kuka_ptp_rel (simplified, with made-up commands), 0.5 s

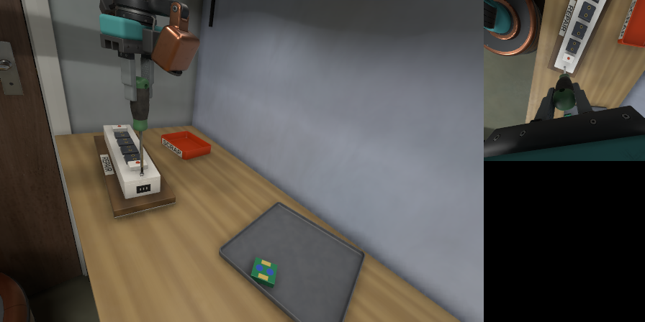R joints -5 -6 94 0 92 48, 591 46 274, 0 0 -100, 69 73 0, 33. Camera 584 -435 389, 43 78 -45, 90 -39 19

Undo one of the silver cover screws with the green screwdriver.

PTP_REL {A1 0.16, A2 0.14, A3 0.43, A4 0.10, A5 -0.44, A6 -42.98}
GRIP(23.6)
